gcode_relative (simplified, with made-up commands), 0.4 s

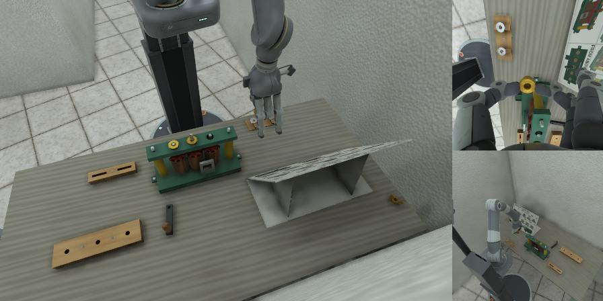R 519 137 197, 0 1 -100, 99 -16 0, 26, tips 0 -26 158, 30 101 174, 0 23 160, -30 96 176. Base. Camera 976 -217 781, -50 25 -83, 45 89 0

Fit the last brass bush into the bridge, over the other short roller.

G91 G1 X7.6 Y-88.7 Z33.4 A-0.1 B0.1 C0.1 S10.7
